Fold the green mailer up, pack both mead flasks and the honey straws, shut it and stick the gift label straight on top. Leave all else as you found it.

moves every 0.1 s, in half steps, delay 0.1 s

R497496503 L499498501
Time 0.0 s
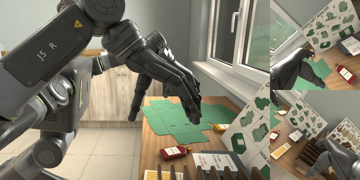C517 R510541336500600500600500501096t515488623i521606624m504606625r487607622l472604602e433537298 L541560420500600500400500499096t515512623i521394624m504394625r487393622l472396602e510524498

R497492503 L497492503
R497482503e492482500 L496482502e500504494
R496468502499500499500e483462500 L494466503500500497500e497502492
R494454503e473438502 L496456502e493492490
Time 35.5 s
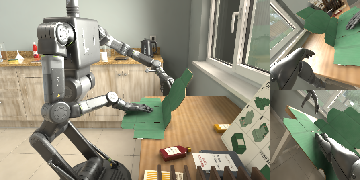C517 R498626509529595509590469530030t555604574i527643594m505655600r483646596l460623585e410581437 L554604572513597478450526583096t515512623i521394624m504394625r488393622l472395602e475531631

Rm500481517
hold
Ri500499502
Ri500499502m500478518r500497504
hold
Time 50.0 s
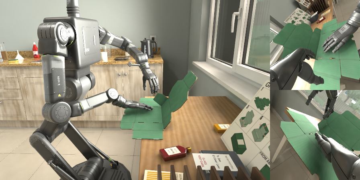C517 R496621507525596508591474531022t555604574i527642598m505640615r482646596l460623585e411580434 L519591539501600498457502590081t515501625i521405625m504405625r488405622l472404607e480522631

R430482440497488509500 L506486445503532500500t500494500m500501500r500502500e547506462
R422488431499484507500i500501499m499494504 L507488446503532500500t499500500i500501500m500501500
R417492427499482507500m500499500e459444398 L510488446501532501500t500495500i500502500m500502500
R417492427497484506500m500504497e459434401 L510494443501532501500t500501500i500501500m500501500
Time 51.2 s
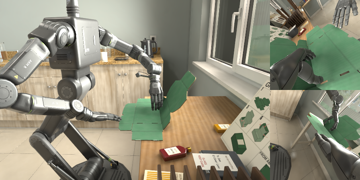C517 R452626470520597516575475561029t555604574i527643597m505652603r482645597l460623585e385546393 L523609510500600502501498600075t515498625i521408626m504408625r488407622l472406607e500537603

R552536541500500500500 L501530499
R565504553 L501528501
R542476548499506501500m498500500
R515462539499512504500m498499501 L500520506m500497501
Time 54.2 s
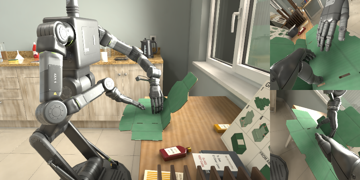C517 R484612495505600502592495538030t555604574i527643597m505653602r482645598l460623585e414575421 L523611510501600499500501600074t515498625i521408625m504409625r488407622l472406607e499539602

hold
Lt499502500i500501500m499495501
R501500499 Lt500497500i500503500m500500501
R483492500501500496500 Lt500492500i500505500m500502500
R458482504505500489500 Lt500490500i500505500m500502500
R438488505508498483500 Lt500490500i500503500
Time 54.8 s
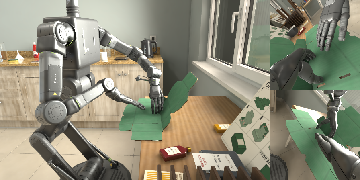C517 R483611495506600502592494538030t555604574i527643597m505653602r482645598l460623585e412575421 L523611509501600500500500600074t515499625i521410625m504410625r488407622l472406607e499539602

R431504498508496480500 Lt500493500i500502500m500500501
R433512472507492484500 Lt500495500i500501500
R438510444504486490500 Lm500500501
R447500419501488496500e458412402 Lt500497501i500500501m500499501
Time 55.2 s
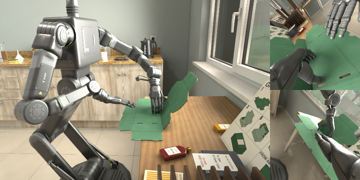C517 R469611493518598508589480540030t555604574i527643597m505653602r482645598l460623585e395569414 L523611509501600500501500600073t515498624i521410625m504409625r488407622l472406607e499539602

R448490407500492500500e466398402
R451484404500494503500 Lt500498500i500499500
R451484404499494504500
R466488434
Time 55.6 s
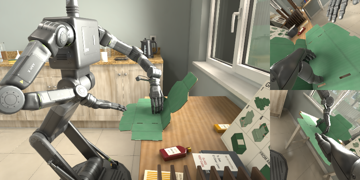C517 R458609475519598510586479546030t555604574i527643597m505653602r482645598l460623585e388548394 L523611509501600500501500600073t515498625i521410626m504410625r488407622l472406607e499539602

R485494469499498501500
hold
Lt500498500
hold
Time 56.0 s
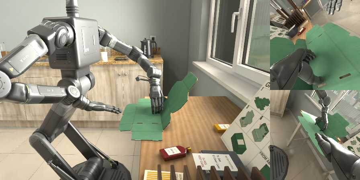C517 R454608466518598510585480548030t555604574i527643597m505653602r482645598l460623585e386536387 L523611509501600500501500600074t515498624i521410625m504410625r488407622l472406607e499539602

hold
hold
R503500503
Lt500499501
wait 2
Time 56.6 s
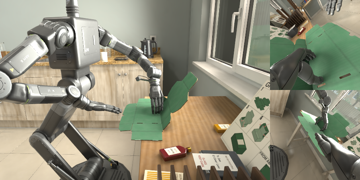C517 R454608467518598510585480548030t555604574i527643597m505653602r482645598l460623585e386537387 L523611509501600499501501600074t515498624i521410625m504410625r488407622l472406607e499539602

hold
hold
Rt505495501i498492509m500489510r502492509l502496505
Rt506491503i497493508m499485514r503485513l504495506
Rt520484505i497493507m499484513r504485513l505496505
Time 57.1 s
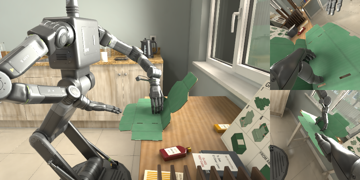C517 R454608467518598509585480548029t556603574i527642599m505651604r483643599l460622586e386537387 L523611509501600500501500600073t516498625i521410625m504410625r488407622l472406607e499539602

Rt526480504i498485512m499483512r502484511l501493507
Rt528477502i499485511m499482510r499483510l496486510
Rt521477502i499484510m498481509r495482509l492485510
Rt515476504i499483509m499481507r495481507l493484509
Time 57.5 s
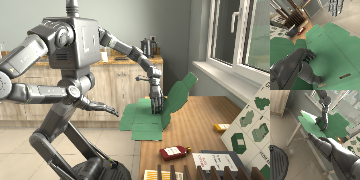C517 R454608467518598509585480548030t582583579i523626613m503629621r486622616l463613596e386537387 L523611509501600500501500600073t516498625i521410625m504410625r488407622l472406607e499539602

Rt509473508i499483507m500481506r498481506l495483507
Rt504471512i499482506m502480504r501481504l498484506
Rt500470512i499482505m502480503r502481503l501484505
Rt499470509i499482503m501480501r502481501l504485503
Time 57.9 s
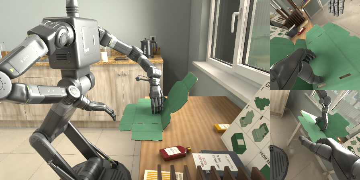C517 R454608467518598509585480548038t596552587i522605623m503605629r482598624l455591606e386537387 L523611509501600500501500600073t516498625i521410625m504410625r488407622l472406607e499539602

Rt497473506i499487502m500480500r502481500l505485502
Rt497474503m500481498r503482498l506485501
Rt500478498m500498497r504496498l507492500
Rt496484501m500485496r503484497l504485498
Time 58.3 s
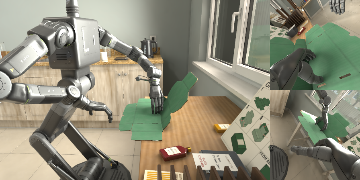C517 R454608467518598510585480548051t594517598i521588626m504579630r485574625l460573610e386537387 L523611509501600500501500600073t516498625i521410625m504410625r488407622l472406607e499539602

Rt496491502m500482494r502483495l504485498
Rt494496504m500482495r501483495l504486497
Rt489496508m501483493r501484493l506488496
Rt484495511m501484491r502485491l505489495
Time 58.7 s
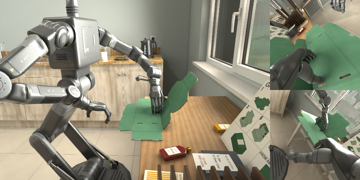C517 R454608467518598509585480548057t589502600i521587626m504560623r488555619l466554607e386537387 L523611509501600500501500600073t516498625i521410625m504410625r488407622l472406607e499539602

Rt482495511m501485491r502485491l504489494
Rt481497510m500486489r502486490l503489493
Rt481498509m500487488r502487489l502489492
Rt480498508m500488488r502488488l501490492
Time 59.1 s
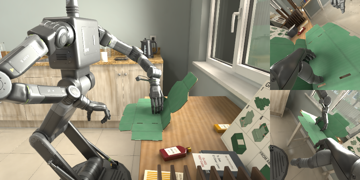C517 R454608467518598509585480548054t569496612i521587626m505543613r490539609l474546602e386537387 L523611509501600500501500600073t516498625i521410625m504410625r488407622l472406607e499539602

Rt479499507m501489487r501489487l501490492
Rt479499505m500491487r501492488l499490491
Rt479500504m500494489r500496491l498491490
Rt494500501m500503497r499505500l497498495
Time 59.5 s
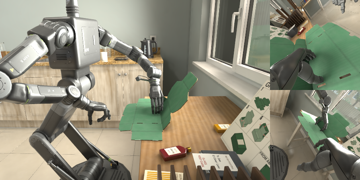C517 R454608467518598509585480548048t544495622i521587626m505528597r492524594l478534591e386537387 L523611509501600500501500600073t516498625i521410625m504410625r488407622l472406607e499539602

Rt483501502m500500494r500500494l498494490
Rt482502501m500500494r500499493l498495491
Rm500498492r501497491l498496491
Rm500500493r500500493l498499493
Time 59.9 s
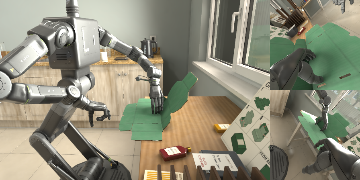C517 R454608467518598509585480548047t520496625i521587626m505527587r492523585l477526577e386537387 L523611509501600500501500600073t516498625i521410625m504410625r488407622l472406607e499539602

Rm500501494r500501494l498500495
Rm500502495r500501495l499501495
Rm500502495r500502495l499501496
Rm500502495r500502495l499502496
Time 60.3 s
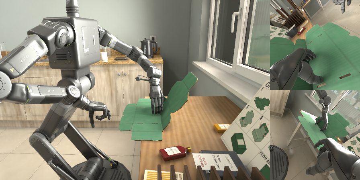C517 R454608467518598509585480548046t515496625i521587626m505528580r492524578l476525570e386537387 L523611509501600500501500600073t516498625i521410625m504410625r488407622l472406607e499539602

Rm500502495r500502495l499502496
Rm500503496r500502495l499502496
Rm500503496r500502495l499502496
Rm500503496r500502495l499502496
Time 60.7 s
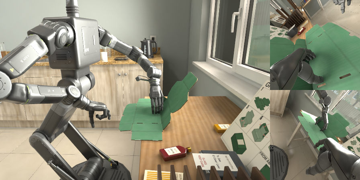C517 R454608467518598509585480548048t515496625i521587626m505532573r492527571l475528564e386537387 L523611509501600500501500600073t516498625i521410625m504410625r488407622l472406607e499539602

Rm500503496r500503496l499503496
Rm500503496r499503496l500503497 L504520507
Rm500503496r499503496l500503497 L513520507501498501500
Rm500504496r499503496l500503497 L523520505
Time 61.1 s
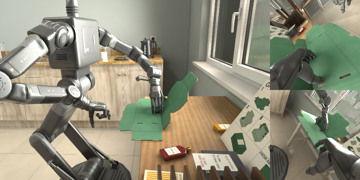C517 R454608467518598509585480548050t515496625i521587626m505536568r491531565l474531559e386537387 L524611509500600500501500600073t516499625i522410625m505410625r488407622l472406607e499539601

Rm500504497r500503496l500503497 L528520505503496500500e507500490
Rm500503498r500504497l500503497 L527520506
Rr500504497
hold
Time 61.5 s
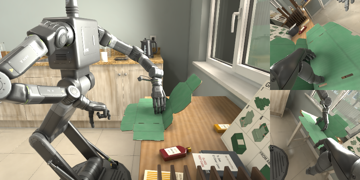C517 R453608466518598510585480548052t515496625i521587626m505540564r490535561l473535555e386537387 L527611509500600500499500600075t519499625i522409625m506410624r488407622l472406607e501539600

Rr500502498
hold
Rt518511502i502522495m500498517r500498516l501499514
Rt547537494i505552475m499523553r498520553l499521544
Rt557564477i505549475m499579557r493574558l492567544
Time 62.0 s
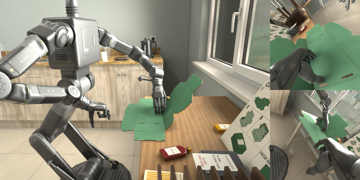C517 R453608466518598510585480548052t519498625i521591625m505539567r490537561l473535557e386537387 L527611509500600500499500600075t519499625i522409625m506410624r488407622l472406607e501539600

Rt537581458i504532478m499613520r490608521l486586517
Rt497576454i502511490m500592487r495584493l485563493
Rt482549468i501505495l495525486
Rm500511490r501510491l498508493
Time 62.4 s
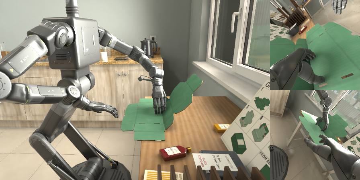C517 R454608466518598510585480548046t576580589i526641599m504642613r482633609l463613594e386537387 L527611509500600500499500600075t519499625i522409625m506410624r488407622l472406607e501539600

Rt491507496m500504496r500507493l499505495
Rt495502500m500502498l499505495
R503504500500498500500
R491530495503484497500t499500501
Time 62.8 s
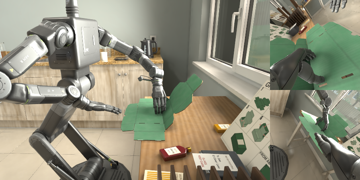C517 R454608466518598510585480548030t557604574i527644597m504653602r483644599l461622587e386537387 L527611509500600500499500600075t519499625i522409625m506410624r488407622l472406607e501539600

R481560491506472494500
R480584492504472496500
R490594499503480497500t500500499
R509588511
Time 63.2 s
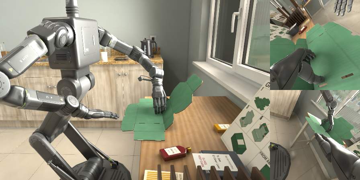C517 R450618465519597515576476560030t556604575i527644597m504653602r483645598l461623585e385538388 L527611509500600500499500600075t519499625i522409625m506410624r488407622l472406607e501539600

R528568523
R549534535500500500500
R561506541
R553482540500502500500e557522498
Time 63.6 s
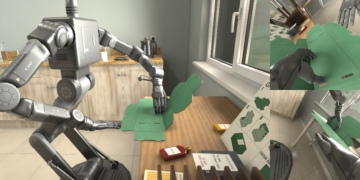C517 R456633470520597516573475563030t556604574i527644597m504653602r483645598l461623585e392551395 L527611509500600500499500600075t519499625i522409625m506410624r488407622l472406607e501539600

R532468536500504500500
R514458532500508500500l499500499
R502452532500510500500
R502450532500512500500l499502498
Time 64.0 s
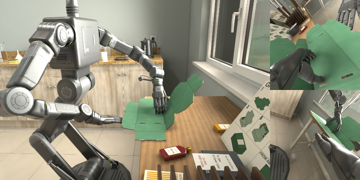C517 R461628477520597516576475560030t556604574i527644597m504653602r483645598l460622587e397553395 L528611509501600500499500600075t519500625i521409625m505410625r488407622l472406607e501538600

R509452534500514500500l500502498
R518454533499514499500l500503497 L502524510501500501500
R525456535499516499500
R531460535497516500500r500502498l500503497
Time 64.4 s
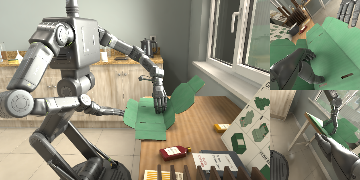C517 R462618484521597513582475551030t556604574i527644597m504653602r483643600l460621587e395558400 L528611509500600500498500600075t519499625i521409625m505410625r488407622l472406607e501538600

R536464534496516504500r500502497
R542466534496514507500r500502497l500503497 L500524508
R546470530495512509500r499504494l500503496e546542541
R551476518493508510500r499505494l500502497e557534532
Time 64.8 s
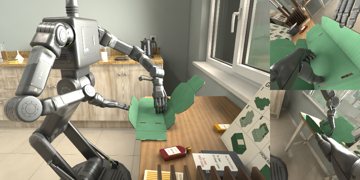C517 R468611491518598509589480542029t556604574i527644597m505651605r483640602l460624584e401566408 L528611509500600500498500600075t519499625i521409625m505410625r488407622l472406607e501538600

R552484506493504510500l500501498e560522521
R548492499495502511500m500502497l500500499
R542500496495500511500m500502497r499505495
R537506496496500510500m499503496l499501499
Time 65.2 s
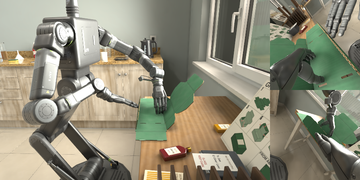C517 R476609492511599505591488540029t556604574i527644597m505652604r483642599l460623585e410570411 L528611509501600500498500600075t519499625i521409625m505410625r488407622l472406607e501538600

R531510494496500507500l499501499
R527512495497500506500m499502498r499503496
R525514496497500506500r500500501l500501498
Rm498502498r500498502
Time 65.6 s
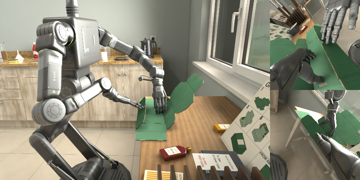C517 R481610492507600503591493541030t556604574i527644597m505653602r482647595l460623585e416570413 L528611509501600500498500600075t519499625i521409625m505410625r488407622l472406607e501538600

hold
R507506496499502504500r500498502l500501499
hold
hold
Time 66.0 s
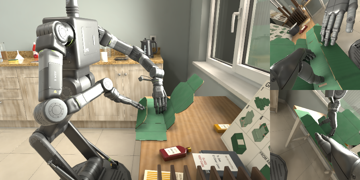C517 R483611492506600502591494541030t556604574i527644597m506654601r482645597l460622586e417571413 L528611509501600500498500600075t518499625i521409625m505410625r488407622l472406607e501538600

Rm497500499l500502498
R493498499500502500500m496500499
R468490502504502493500m496500500
R445492500507500487500
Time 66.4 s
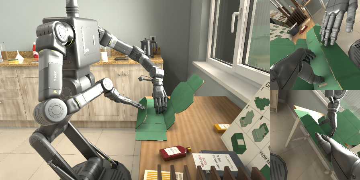C517 R482611492507600503591493541030t556604574i527644597m506654601r482645597l460624585e416571413 L528611509501600500498500600075t518499625i521409625m505410625r488407622l472406607e501538600

R432504496508498483500
R431512476507494484500
R436512448504488490500m501499501e436430428
R444502422501488496500m502499501e455406411
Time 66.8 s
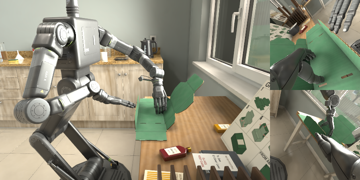C517 R470610490518598508589480542030t556604574i527644597m502654601r482645597l460624585e400566407 L528611509501600500498500600075t519499625i521409625m505410625r488407622l472406607e501538600

R448492409500490500500
R451486404500492503500
R452484402499494504500
R463488423499496504500
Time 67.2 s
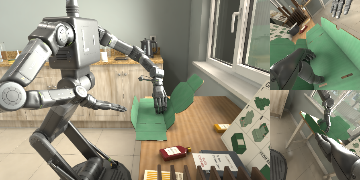C517 R458609473519598510585478548030t556604574i527644597m504653602r482645597l460624585e392544390 L528611509501600500498500600075t518499625i521409625m505410625r488407622l472406607e501538600

R482494464
hold
hold
hold
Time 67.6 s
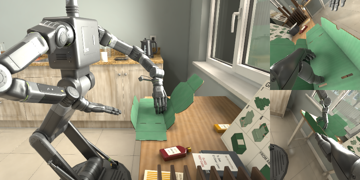C517 R453608462518598510584480550030t556604574i527644597m504653602r482645597l460624585e390531383 L528611509501600500498500600075t518499625i521409625m505410625r488407622l472406607e501538600

hold
Rt505497501i499494507m500492508r501494507l501497504
Rt506491503i497491509m500484514r503485513l504490511
Rt515487505i496493508m500484514r504485513l505492509
Rt522482504i497485512m499483512r503484512l502492508
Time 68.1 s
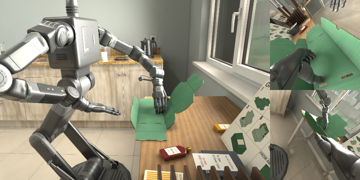C517 R453608463517598510584480550027t559601575i526639602m504646609r483639604l462620589e390531383 L528611509501600500498500600075t518499625i521409625m505410625r488407622l472406607e501538600

Rt527478502i499484511m499482510r500483510l498486510
Rt523477501i499484511m498482509r496482509l493485510
Rt519477500i499483509m498481508r495481508l493484509
Rt514474504i499482507m500481506r497481506l495483507
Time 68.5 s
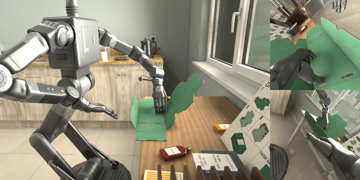C517 R453608463517598510584480550031t589574579i523620617m502621625r483614619l460603603e390531383 L528611509501600500498500600075t518499625i521409625m505410625r488407622l472406607e501538600

Rt508470509i499482506m502480505r500481504l498483506
Rt502469512i499482505m502480503r502481503l501484505
Rt498470511i499483503m501480501r503481501l503484503
Rt497471508i499487501m501480500r503481500l505485502
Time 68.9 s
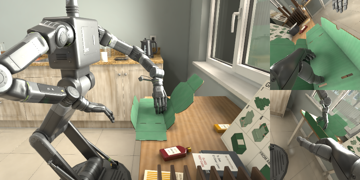C517 R453608463517598510584480550042t599540590i521597625m504596631r483590625l457582610e390531383 L528611509501600500498500600075t518499625i521409625m505410625r488407622l472406607e501538600

Rt497472504i500493500m501481498r502481498l505485501
Rt499477499m500500497r503496498l505502499
Rt494483503m499486496r503484497l503488499
Rt494491504m499482495r502483495l504485498
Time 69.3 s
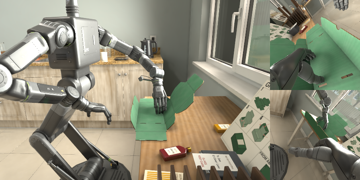C517 R453608463517598510584480550057t596511595i521587625m505578629r485572624l463568612e390531383 L528611509501600500498500600075t518499625i521409625m505410625r488407622l472406607e501538600

Rm500482495r501483495l504485498
Rt490496508m501483493r501484493l506487496
Rt485495511m501484492r502485491l505488495
Rt482496511m501485491r502485491l504489494
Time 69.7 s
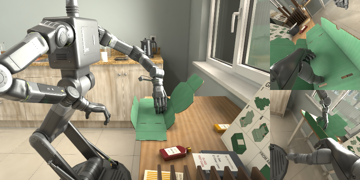C517 R453608462517598510584480550057t586500603i521587626m504557622r488551617l468552608e390531383 L528611509501600500498500600075t518499625i521409625m505410625r488407622l472406607e501538600

Rt482497510m501486490r502486490l503489494
Rt481498509m501487489r502488489l502489493
Rt480498508m500488488r502488488l502489492
Rt479498507m500489487r502490487l501489492
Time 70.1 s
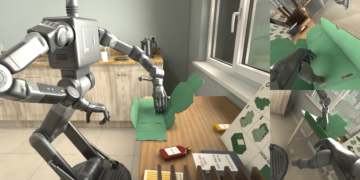C517 R453608462517598510584480550053t566496614i521587626m505541611r490535606l475544603e390531383 L528611509501600500498500600075t518499625i521409625m505410625r488407622l472406607e501538600

Rt479499506m500490487r501491487l501490491
Rt479500504m500493488r500494489l500490491
Rt494500501m500502496r499504499l496499497
Rt483501502m500499493r500500494l497494492
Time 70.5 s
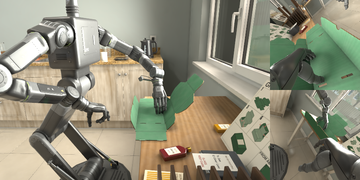C517 R453608463517598510584480550047t536495623i521587626m505527593r492523588l478532591e390531383 L528611509501600500498500600075t518499625i521409625m505410625r488407622l472406607e501538600

Rt480501501m500499493r500500494l498494491
Rm500498491r501498491l498494491
Rm500500493r500500493l498497493
Rm500501494r500501494l498499494
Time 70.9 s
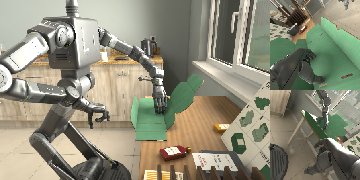C517 R453608463517598510584480550046t517496624i521587626m505527585r492524581l477525580e390531383 L528611509501600500498500600075t518499625i521409625m505410625r488407622l472406607e501538600

Rm500502495r500501494l498500495
Rm500502495r500502495l498501496
Rm500502495r500502495l498501496
Rm500502495r500502495l499501496
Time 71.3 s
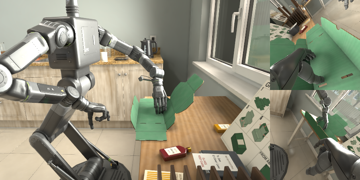C517 R453608462517598510584480550047t515496624i521587626m505529579r492525575l477525573e390531383 L528611509501600500498500600075t518499625i521409625m505410625r488407622l472406607e501538600

Rm500503495r500502495l499501496
Rm500503496r500502495l499502496
Rm500503496r499503496l499502496
Rm500503496r499503496l499502496
